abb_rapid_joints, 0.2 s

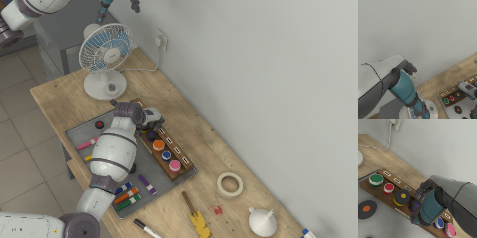R joints 60 25 -51 82 30 -73 38, 833 -104 100, -1 -1 -100, 100 6 -1, 51, tips 21 22 153, 34 94 155, 9 94 154. L joints 91 15 -35 79 37 -110 32, 817 92 580, -1 0 -100, -100 0 1, 119, tips 21 14 152, 30 -130 154, 6 -130 154. Torso joints 561. Base. Camera 283 -814 1371, 44 43 -79, 79 -60 12
T_ROB_R: MoveAbsJ [59.6,25.3,-50.6,82.4,29.6,-73.2,38.0], vmax, fine, tool0;
T_ROB_R: g_MoveTo 51.2;
T_ROB_R: Set_thumb [21.4,22.3,153.4];
T_ROB_R: Set_index [33.5,93.8,154.9];
T_ROB_R: Set_middle [8.6,93.9,154.3];
T_ROB_L: MoveAbsJ [90.9,15.3,-35.0,78.8,36.8,-109.8,31.6], vmax, fine, tool0;
T_ROB_L: g_MoveTo 119.0;
T_ROB_L: Set_thumb [21.4,13.5,151.9];
T_ROB_L: Set_index [29.9,-129.6,153.6];
T_ROB_L: Set_middle [5.8,-130.1,154.5];
Set_torso [561.4];
Set_base [0.0,0.0,0.0];

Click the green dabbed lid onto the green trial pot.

T_ROB_R: MoveAbsJ [58.0,27.8,-50.9,88.0,34.4,-72.1,32.4], vmax, fine, tool0;
T_ROB_R: g_MoveTo 51.1;
T_ROB_R: Set_thumb [21.4,21.5,153.4];
T_ROB_R: Set_index [33.4,94.3,155.0];
T_ROB_R: Set_middle [8.6,93.8,154.3];
T_ROB_L: MoveAbsJ [90.9,15.3,-35.0,78.9,36.8,-109.8,31.6], vmax, fine, tool0;
